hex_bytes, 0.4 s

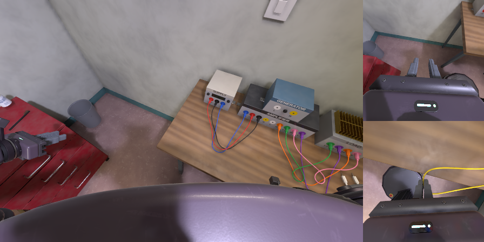R 302 673 25, 3 98 20, 99 0 -13, 3. L -472 491 237, 27 70 66, 93 -1 -38, 27. Base. Camera 1477, 0 85 53, 100 0 0

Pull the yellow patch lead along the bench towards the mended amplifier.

B527978AE7717F9B10FF68017FD804800800800C16800800800
